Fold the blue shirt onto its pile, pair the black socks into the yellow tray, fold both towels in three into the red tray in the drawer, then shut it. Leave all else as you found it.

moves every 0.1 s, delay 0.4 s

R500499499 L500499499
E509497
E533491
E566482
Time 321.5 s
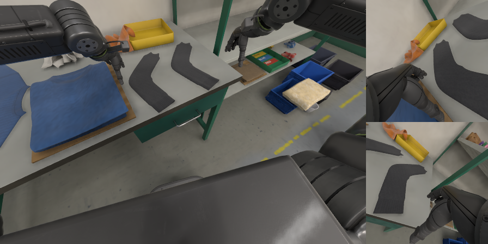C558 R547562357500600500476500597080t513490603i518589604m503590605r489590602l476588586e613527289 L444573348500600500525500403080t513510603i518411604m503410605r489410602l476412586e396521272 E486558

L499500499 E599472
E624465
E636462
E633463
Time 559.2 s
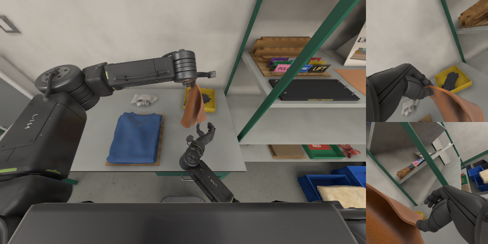C555 R527626334490521597600500510040t512513604i518566605m503566605r490566602l477568592e556627234 L512584359517597518503517402000t512466605i519456606m503460606r490462602l476460591e431551311 E500554

hold
hold
hold
hold
R498500499
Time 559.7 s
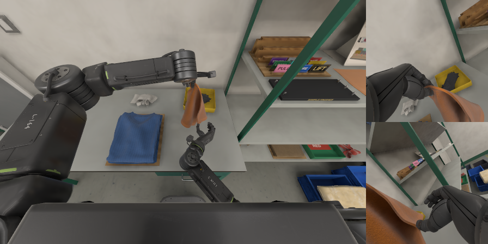C555 R527626334490521597599500510040t512513604i518566605m503566605r490566602l477568592e557627234 L512584359517597518503517402000t512466605i519456606m503460606r490462602l476460591e431551311 E500554

R494500499e489500498
R490500500e483500497
R487500501e479499497
R487500502e480499499
R490500504e482499500
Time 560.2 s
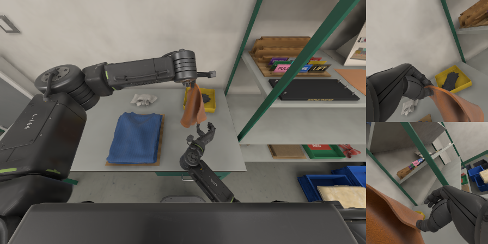C555 R527626334490521597599500510040t512513604i518566605m503566605r490566602l477568592e557627234 L512584359517597518503517402000t512466605i519456606m503460606r490462602l476460591e431551311 E500554

R494501505
R497501506
R499501508
R500501509
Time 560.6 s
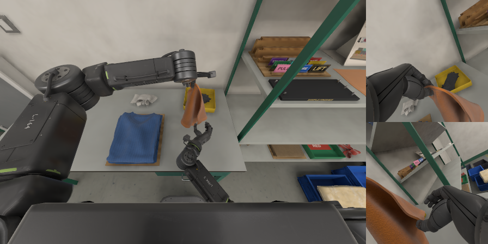C555 R524626335490521597599500510040t512513604i518566605m503566605r490566602l477568592e551627233 L512584359517597518503517402000t512466605i519456606m503460606r490462602l476460591e431551311 E500554

R500502511e499500513
R500502512e502500516
R501501512e502499516
R501501510e501499512
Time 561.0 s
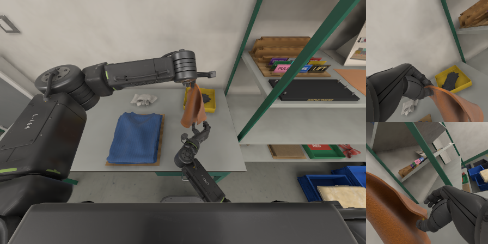C555 R522627337490521597599500510040t512513604i518566605m503566605r490566602l477568592e548627234 L512584359517597518503517402000t512466605i519456606m503460606r490462602l476460591e431551311 E500554

Re499499508
hold
hold
hold
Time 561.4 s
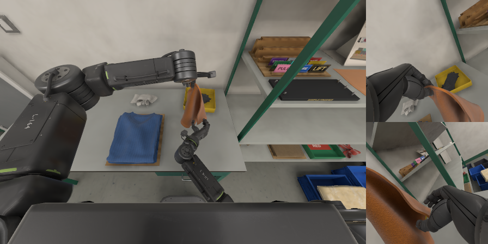C555 R522628342490521597599500510040t512513604i518566605m503566605r490566602l477568592e548627238 L512584359517597518503517402000t512466605i519456606m503460606r490462602l476460591e431551311 E500554

Rt500505500i500495500m500495500r500495500l500495500
hold
Ri500495500m500495500r500495500l500495500
Rt500504500i500495500m500495500r500495500l500495500
Rt500504500i500495500m500495500r500495500l500495500
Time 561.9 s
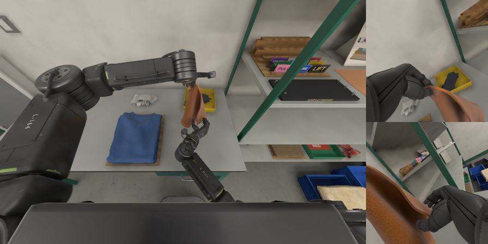C555 R522628343490521597600500510040t512513604i518566605m503566605r490566602l477568592e548627240 L512584359517597518503517402000t512466605i519456606m503460606r490462602l476460591e431551311 E500554

Rt500504500i500495500m500495500r500495500l500495500
Rt500504500i500495500m500495500r500494500l500495500
Rt500504500i500495500m500495500r500494500l500495500
Rt500504500i500495500m500495500r500494500l500495500
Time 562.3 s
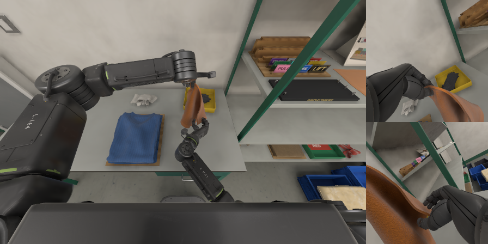C555 R522628343490521597600500510029t513518604i518560605m503560605r490561602l477562592e548627240 L512584359517597518503517402000t512466605i519456606m503460606r490462602l476460591e431551311 E500554

Rt500504500i500495500m500495500r500494500l500495500
Rt500505500i500495500m500495500r500494500l500495500
Rt500505500i500495500m500495500r500494500l500495500
Rt500505500i500495500m500495500r500494500l500495500
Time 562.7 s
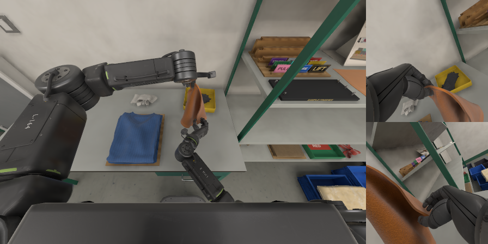C555 R522628343490521597600500510018t513523605i518554605m503554605r490554602l477555592e548627240 L512584359517597518503517402000t512466605i519456606m503460606r490462602l476460591e431551311 E500554

Rt500505500i500495500m500495500r500494500l500495500
Rt500505500i500494500m500495500r500494499l500495500
Rt500506500i500494499m500494500r500495499l500495500
Rt500508499i500493498m500494499l500495500
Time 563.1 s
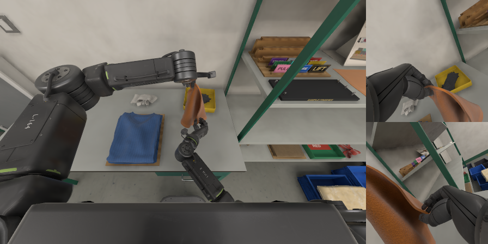C555 R522628343490521597600500510007t513528605i518548605m503548605r490546603l477549592e548627240 L512584359517597518503517402000t512466605i519456606m503460606r490462602l476460591e431551311 E500554

Rt500512497i499493498m500496498
Rt502526490i498486494m501492495
Rt504537481i497479490m501489493
Rt505539478i498477488m501487493
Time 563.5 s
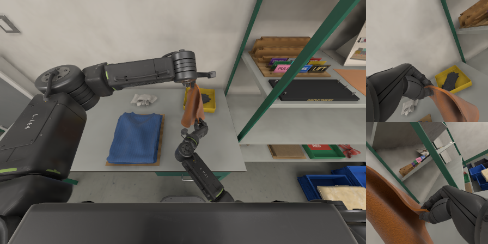C555 R522628343490521597600500510002t513529606i518544606m503544606r490539602l477543592e548627240 L512584359517597518503517402000t512466605i519456606m503460606r490462602l476460591e431551311 E500554

hold
hold
hold
hold
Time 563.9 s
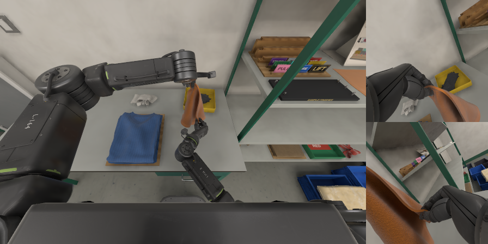C555 R522628343490521597599500510001t512530606i517544606m504543607r490538602l477540592e548627240 L512584359517597518503517402000t512466605i519456606m503460606r490462602l476460591e431551311 E500554

hold
hold
hold
hold
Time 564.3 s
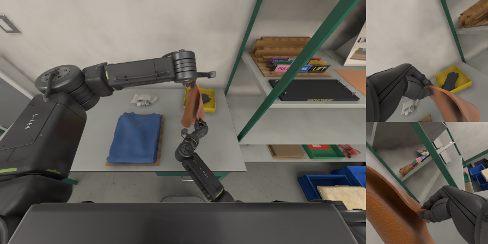C555 R522628343490521597600500510001t513531606i518544606m505544607r490538602l477540592e548627240 L512584359517597518503517402000t512466605i519456606m503460606r490462602l476460591e431551311 E500554

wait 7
R502499499498498498500 L498500498
R505499499497495496500 L496500498e495496499
R508498500494491493500e510499498 L493501498499501500500e492493498
R510496500493488491500e525501497 L491502497499501499500e489491497
R511496500492486490500 L489503497e488492496
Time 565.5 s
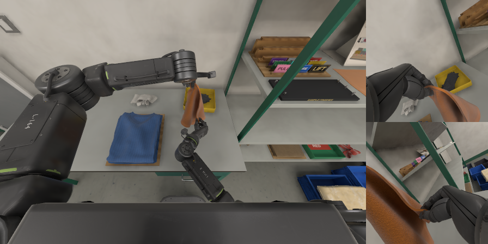C555 R522628343490521597600500510001t513531606i518544606m505544607r490538602l477540592e548627240 L512584359517597518503517402000t512466605i519456606m503460606r490462602l476460591e431551311 E500554

R512494500491485489500e523500502 L488503497499500499500e487493496
R512494500491484489500e533498501 L488504497e488493496
R512493500491484489500 L488504496499500499500e489494496
R513492501492484489500i497477489 L487505496499500499500e486495495
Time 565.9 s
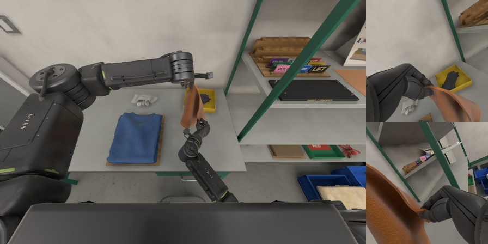C555 R524628343484528595598494518001t513531606i518544606m505544607r490538602l477540592e552627238 L510585358518597517502517401000t512466605i519456606m503460606r490462602l476460591e428550310 E500554

R513491502492485489500 L487506496e487495495
R513491502491485489500 L486508495498500499500e488494495
R512490502491485489500 L486508495e486494494
R512488503491484489500 L486510495498501499500e486498494
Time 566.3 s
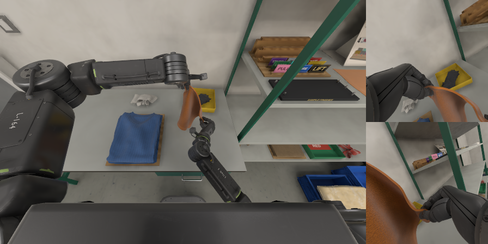C555 R527627344474539588593486534001t513530606i518544606m505543607r490538602l477540592e563627238 L506586358519597516502516401000t512466605i519456606m503460606r490462602l476460591e424547309 E500554

R512488503491484488500 L487510494
R511487503491484488500 L488510495499500499500
R510487503491485488500 L489511494499500499500
R509486503491485489500 L489512494499500499500
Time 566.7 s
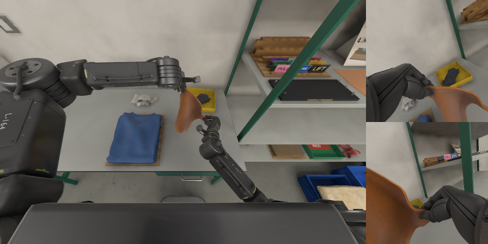C555 R531624344463553577582479554000t514530606i518543606m505543606r490538602l477540592e575624241 L501589357520597514503514401000t512466605i519456606m503460606r490462602l476460591e419545307 E500554

R508486504491485489500 L490512494499500499500
R507486504491485489500 L490512494499500499500
R507485505491485489500 L491513493
R506485504491484489500 L492513493499501499500
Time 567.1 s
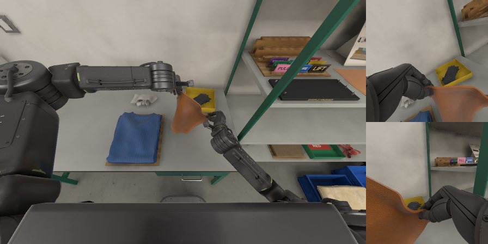C555 R535620345459566563567475570000t514530606i518543606m505542606r490538602l477540592e588618248 L497592355521597513502513401000t512466605i519456606m503460606r490462602l476460591e415546305 E500554

R505485504491484489500t503540478 L493513494499501499500
R503486504491484489500 L494512494
R502487504491485489500 L494511494499500499500
R501487504491485489500 L495511494499500499500
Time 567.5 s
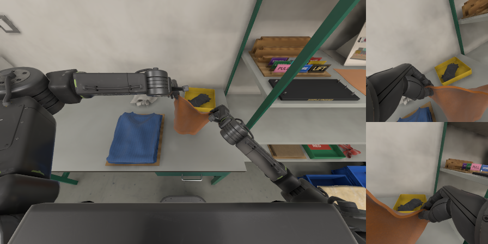C555 R537616346458577548551475583000t515529606i518543606m505541606r490538602l477540592e597611255 L494597353522597512502512401000t512466605i519456606m503460606r490462602l476460591e412549303 E500554

R501487504491485489500 L496511494499500499500
R500487504491485489500e506476525 L497511494499500499500
R500488503491485489500e506473525 L497510494499500499500
R499490502493487491500e506474522 L498508495499500499500
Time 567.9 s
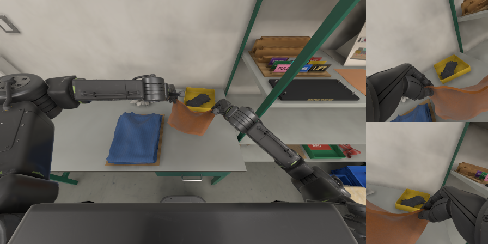C555 R539612348462587532532479593000t515529606i518543606m505541605r490538602l477540592e603602263 L492601352523597511502511401000t512466605i519456606m503460606r490462602l476460591e409552302 E500554

R500492501494490493500e504479517 L498506496499500499500
R499495500496494496500e502487511 L499504497
R500497500498497498500
hold
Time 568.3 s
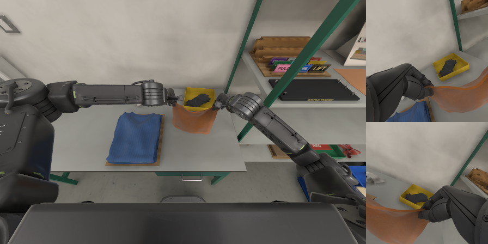C555 R539609349469594517513487598000t516529606i518543606m505540605r490538602l477540592e605594271 L491605350525596509502509400000t512466605i519456606m503460606r490462602l476460591e408554301 E500554

hold
hold
hold
hold
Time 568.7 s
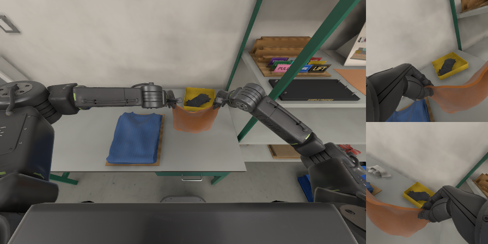C555 R539607349474596509503492600000t516529606i518542606m505540605r490538602l477540592e607589275 L491607349525596508502508400000t512466605i519456606m503460606r490462602l476460591e407555300 E500554

hold
hold
hold
hold
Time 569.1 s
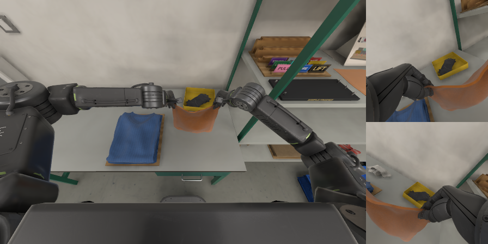C555 R539607349474596509503492600000t516529606i518542606m505540605r490538602l477540592e607589275 L491607349525596508502508400000t512466605i519456606m503460606r490462602l476460591e407555301 E500554

hold
hold
hold
R500500507501500500500e500496504 L499500507501500500500
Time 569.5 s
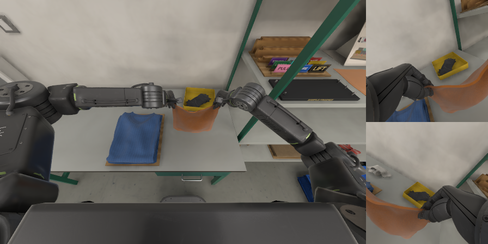C555 R539607349474596509503492600000t516529606i518542606m505540605r490538602l477540592e607589275 L491607349525596508502508400000t512466605i519456606m503460606r490462602l476460591e407555301 E500554

R501502516503501500500e499493508 L498502516503500500500
R503506526505501500500e496495509 L497506526505499500500e506503504
R503510531507502500500e492501508 L496510531507498500500e508506504
R503514528508502500500e491508504 L496514528508498500500
